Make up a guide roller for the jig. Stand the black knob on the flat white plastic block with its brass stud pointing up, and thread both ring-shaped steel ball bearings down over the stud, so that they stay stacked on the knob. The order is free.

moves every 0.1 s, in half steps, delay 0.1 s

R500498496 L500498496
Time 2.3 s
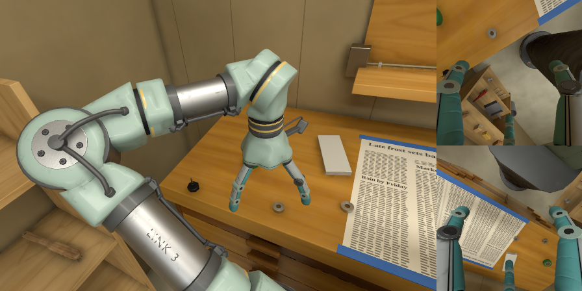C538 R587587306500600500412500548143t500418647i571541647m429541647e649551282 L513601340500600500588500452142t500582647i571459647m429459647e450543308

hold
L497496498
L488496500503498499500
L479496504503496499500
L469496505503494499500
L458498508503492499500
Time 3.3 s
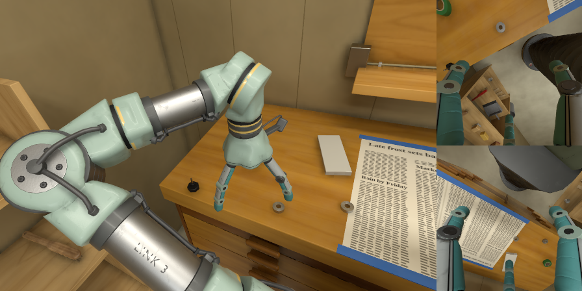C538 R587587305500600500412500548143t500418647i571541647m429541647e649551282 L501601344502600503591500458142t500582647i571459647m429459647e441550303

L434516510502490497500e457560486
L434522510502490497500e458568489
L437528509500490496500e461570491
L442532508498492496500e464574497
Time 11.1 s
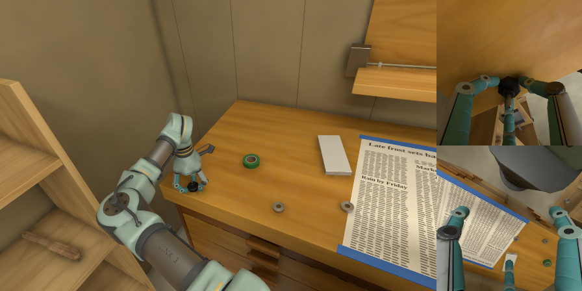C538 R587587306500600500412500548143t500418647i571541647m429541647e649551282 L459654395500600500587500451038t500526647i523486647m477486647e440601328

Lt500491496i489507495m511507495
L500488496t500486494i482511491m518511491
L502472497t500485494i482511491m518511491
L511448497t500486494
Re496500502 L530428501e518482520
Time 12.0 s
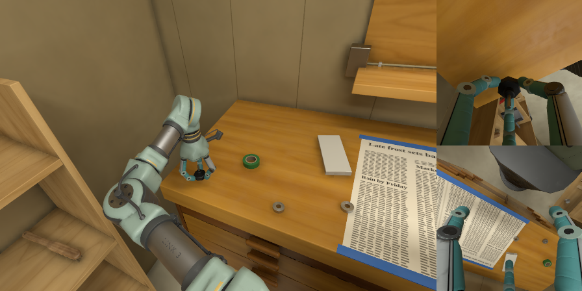C538 R587587305500600500412500548143t500418647i571541647m429541647e649551282 L476640397500600500587500452035t500525646i522487646m478487646e446598334

L637488509
L637496509503500499500
L637498509
L637496509
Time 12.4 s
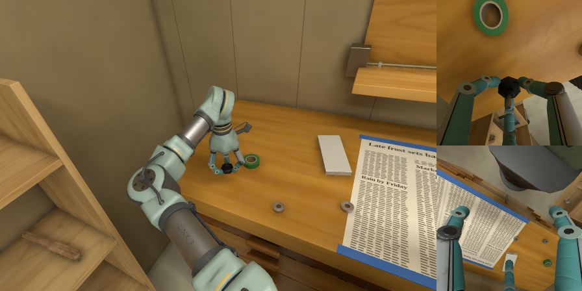C538 R587587306500600500412500548143t500418647i571541647m429541647e649551282 L499639399500600501587501452035t500525646i522487646m478487646e456598343

L639496508
L639496508501500498500
L638498510
L636496511503500499500
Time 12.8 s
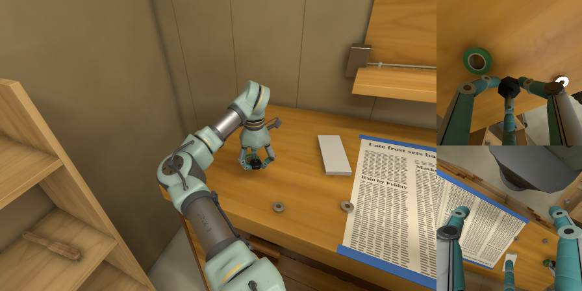C538 R587587306500600500412500548143t500418647i571541647m429541647e649551282 L519639401501600501588500452035t500525646i522487646m478487646e471598352

L637496509503500499500
L637496509e611490536
L637496509504500498500e614488531
L637496509e624488527
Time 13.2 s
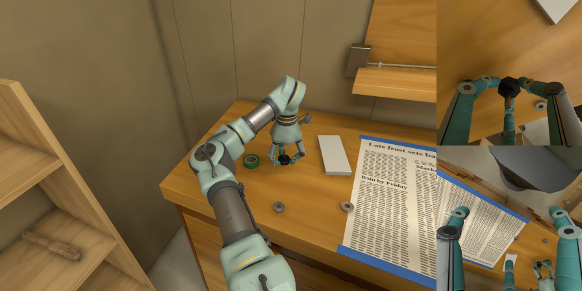C538 R587587306500600500412500548143t500418647i571541647m429541647e649551282 L546639404501600503588500452035t500525646i522487646m478487646e489597358

L637498509e628492520
L637498509
L634496510
L629506506503500499500
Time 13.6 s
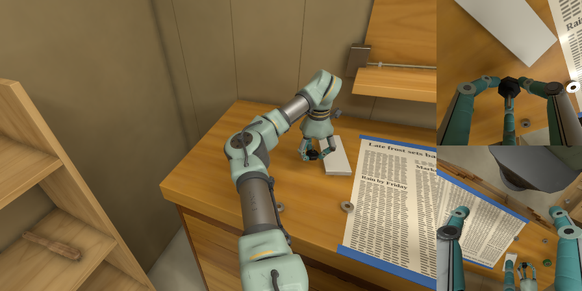C538 R587587306500600500412500548143t500418647i571541647m429541647e649551283 L569639406501600503588500452035t500525646i522487646m478487646e511594361

L609516504
L580522503504500498500
L546524501
L520516498
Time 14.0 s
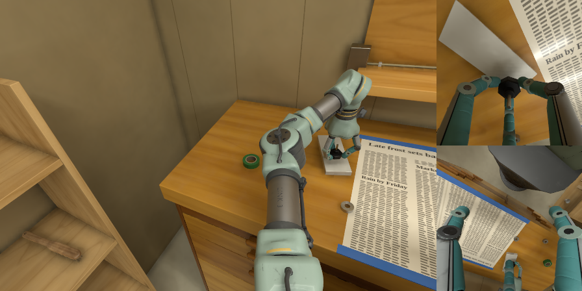C538 R588587306500600500412500548143t500418647i571541647m429541647e649551283 L582643407502600504588500452035t500525646i522487646m478487646e526595360

hold
hold
hold
hold
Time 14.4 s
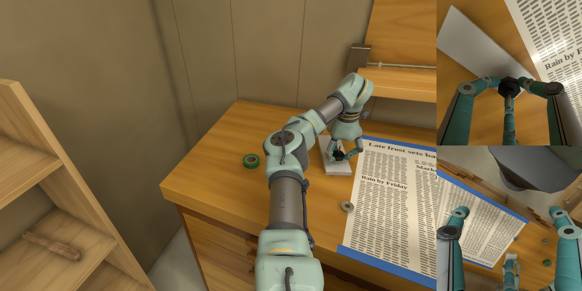C538 R587587306500600500412500548143t500418647i571541647m429541647e649551283 L582644407502600505588500452035t500525646i522487646m478487646e527596360

hold
L500508496
L499518495
L499524495
L499520497
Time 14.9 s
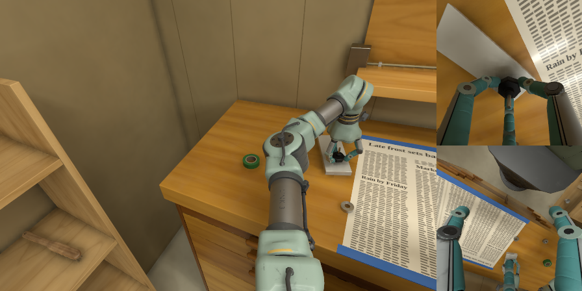C538 R587587306500600500412500548143t500418647i571541647m429541647e649551283 L582647407502600505588500452035t500525646i522487646m478487646e527598360

L500516496
L500512496
hold
hold
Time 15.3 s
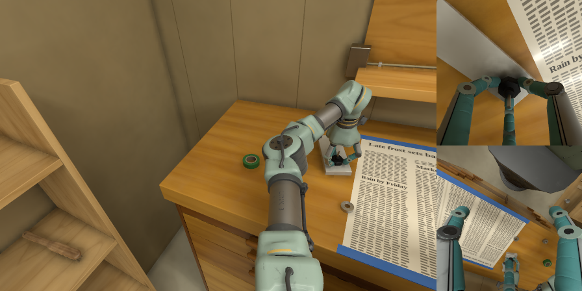C538 R587587306500600500412500548143t500418647i571541647m429541647e649551283 L582649407502600505588500452035t500525646i522487646m478487646e527600360

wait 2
Lt500490496i487508494m514508494
Lt500497499i495503498m505503498
Lt500501500i501500500m499500500
Lt500502500i501499500m498499500
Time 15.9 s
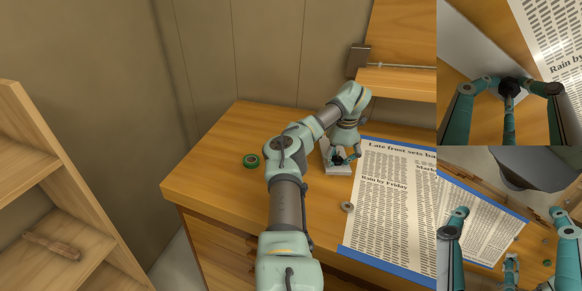C538 R587587306500600500412500548143t500418647i571541647m429541647e649551283 L582649407502600504588500452037t500527646i523487646m477487646e527600360

Lt500503500i502498500m497498500
Lt500503500i503498500m497498500
Lm497498501
Lm496498501
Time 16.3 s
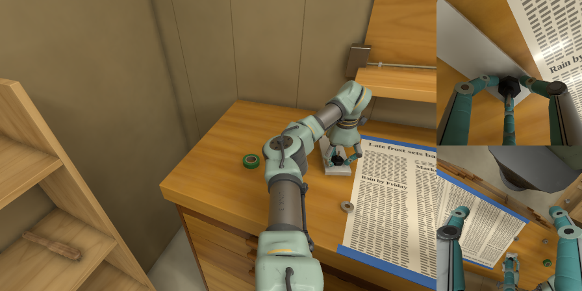C538 R587587306500600500412500548143t500418647i571541647m429541647e649551283 L582649407502600505588500452044t500530646i527485646m475485646e527600360

L500494496t500503500i503498500m494497501
L500476496t500506500i505497500m490495501
L499452495m490495501
L499422490t500504500m496498500
L497408477m501500500
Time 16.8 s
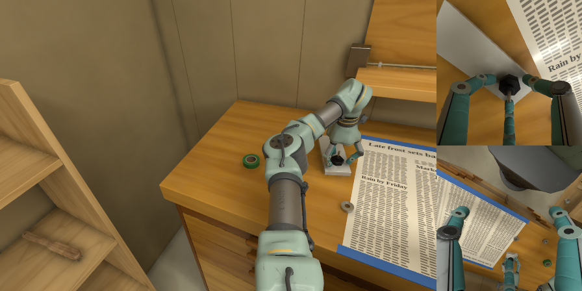C538 R587587306500600500412500548143t500418647i571541647m429541647e649551283 L582645407502600505588500452057t500536646i531482646m466481647e527596360

L493420445m502501500
L485448412499500502500
L478484387
L477506377497500501500
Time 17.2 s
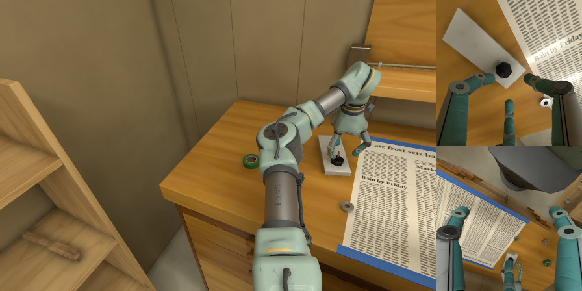C538 R587587305500600500412500548143t500418647i571541647m429541647e649551283 L580633396502600505588501452058t500537646i532482646m468481647e518591361

L478520376
L479524378497500501500
L482528385
L482532397496500502500
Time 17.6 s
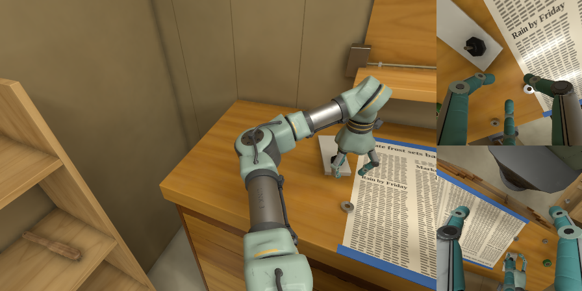C538 R587587306500600500412500548143t500418647i571541647m429541647e649551283 L577637376502600504588500452058t500537646i532482646m468481647e509596361

L488536418
L490534446
L497526470
hold
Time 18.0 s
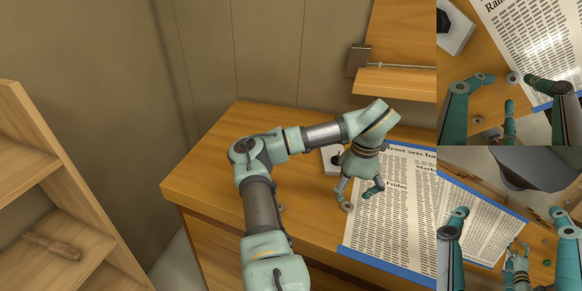C538 R587587305500600500412500548143t500418647i571541647m429541647e649551283 L575643365501600503588501452058t500537646i532482646m468481647e506601361

hold
hold
hold
L501508494t500496500i496502500m504503500
L501518494498500499500
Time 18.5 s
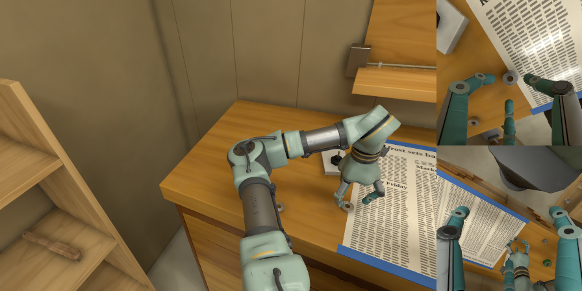C538 R587587306500600500412500548143t500418647i571541647m429541647e649551283 L575644364501600503588500452056t500536646i531482646m469482647e506602361

L501532494t500496500i496502500m504502500
L501538494t500497499i496503499m505502499
L500536496t500499500i499501500m501500500
L500530496t500495499i494504498m507504498
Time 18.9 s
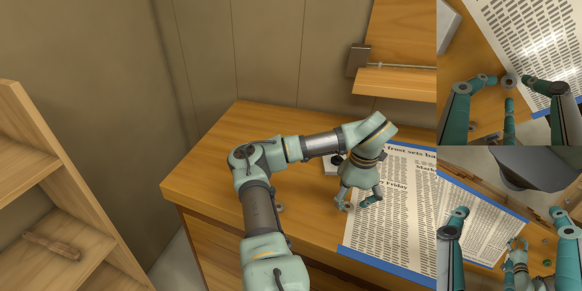C538 R587587306500600500412500548143t500418647i571541647m429541647e649551283 L575650364501600502588500452046t500532646i527485646m473484646e506606361

L502520497t500500501i501499501m499500501
L502514497t500498500i496502499m504503499
Lt500499501i499500501m501501501
Lt500496500i497502500m504502500
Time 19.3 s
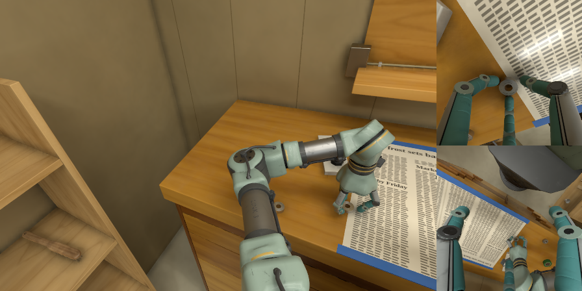C538 R587587306500600500412500548143t500418647i571541647m429541647e649551283 L575654364501600502588500452041t500530646i524486646m476486646e505608360

Lt500496500i498501501
L499498497t500495500i497502500m504502500
Lt500496500i497502500m504502500
Lt500496500i496502500
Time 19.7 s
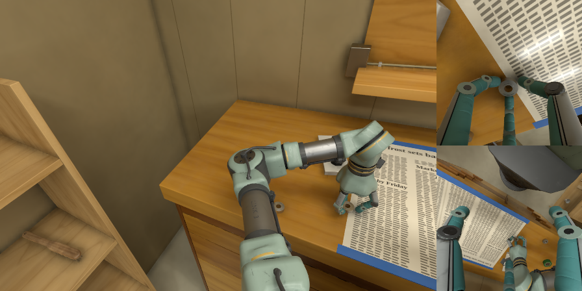C538 R587587306500600500412500548143t500418647i571541647m429541647e649551283 L575654364501600502588500452033t500525646i522487646m479488646e505608360

Lt500495500i500499500m499499500
Lt500498499i496502498m504502498
L502490497t500493497i489506495m511506495
L502474497t500488494i482511491m519511491
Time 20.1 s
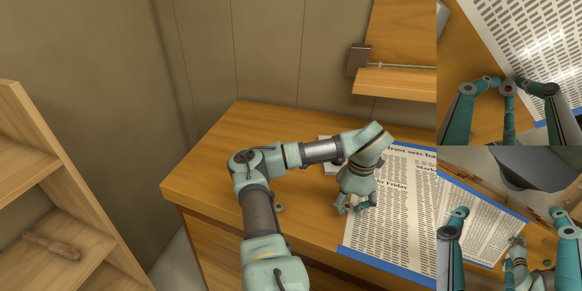C538 R587587306500600500412500548143t500418647i571541647m429541647e649551283 L575654364501600502588500452029t500522646i520488646m480489646e505608360

L503448499t500486493i481511490m519511490e510472503
L502422504e514456504
L505404519t500487494m518510491
L508394542503500499500
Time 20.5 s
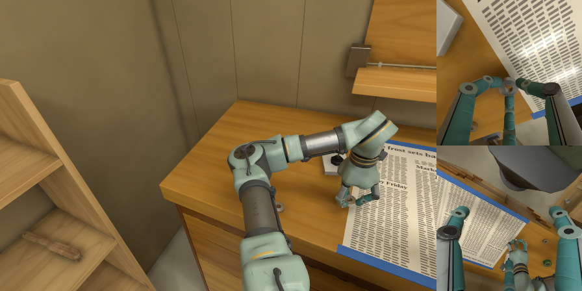C538 R587587306500600500412500548143t500418647i571541647m429541647e649551283 L575643365502600502588500452028t500521646i520489646m481489646e507602361

L512406570
L516430595
L519456613
L521478622503500499500
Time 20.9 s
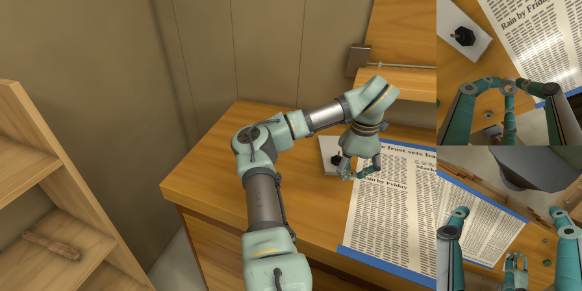C538 R587587306500600500412500548143t500418647i571541647m429541647e649551283 L578630383502600502588500452028t500521646i520489646m481489646e511590361

L520490623
L520498619e585488490
L517506601
L513514575504500500500
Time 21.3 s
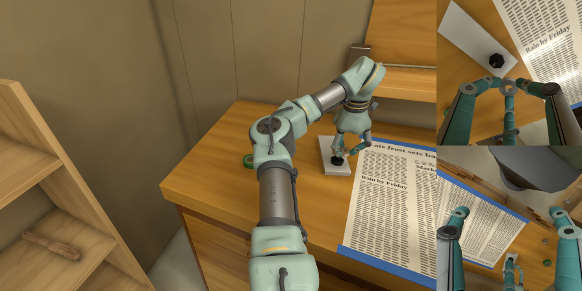C538 R587587306500600500412500548143t500418647i571541647m429541647e649551283 L581630401502600503588499452028t500521646i520489646m481489646e523586360

L507516546
L503514523
L501510505
hold
